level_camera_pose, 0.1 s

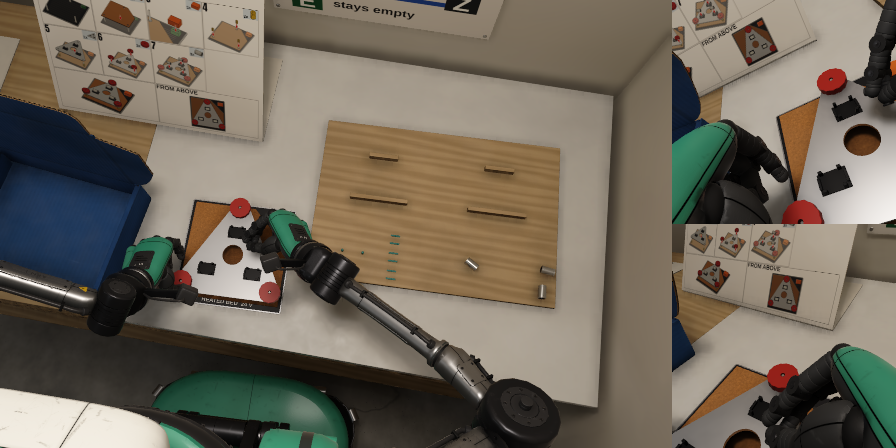R -152 1073 312, -66 75 -3, -6 -1 100, 0, tips 15 41 125, 24 51 126, 6 51 125, -10 41 66, -21 39 60. L -277 1072 258, 14 99 -3, 2 -3 -100, 28, tips 15 -17 125, 15 -77 126, 6 -44 74, -10 -40 66, -22 -39 59. Base. Camera 1146, 0 95 31, 100 0 0
R462768328434575497494499600000t500500500i500500500m500500500r500500500l500500500 L431768314514599497502497400028t500500500i500500500m500500500r500500500l500500500 B500500500

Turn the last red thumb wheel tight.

R463771326427568498497500600000t502521491i497489496m499491495r500500497l501500497 L429768312501600499509499400028t500501500m500500501
